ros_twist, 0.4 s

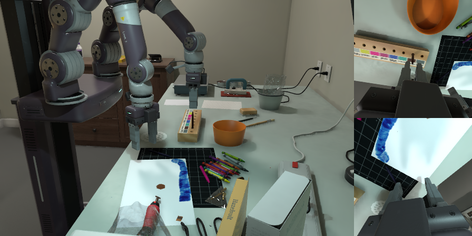R 325 -238 68, 0 -1 -100, -60 -80 1, 56. L 462 -25 132, 0 1 -100, 1 -100 -1, 16. Base. Camera 539 -1031 442, -13 93 -34, 99 13 -1

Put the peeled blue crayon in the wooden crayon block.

right_twist: {linear: {x: -0.044, y: 0.163, z: -0.003}, angular: {x: 0.01, y: 0.01, z: 0.49}}
right_gripper: {position: 0.060}
left_twist: {linear: {x: 0.000, y: 0.001, z: 0.000}, angular: {x: 0.00, y: 0.00, z: 0.00}}
left_gripper: {position: 0.016}
cmd_vel: {linear: {x: 0.000, y: 0.000}, angular: {z: 0.000}}
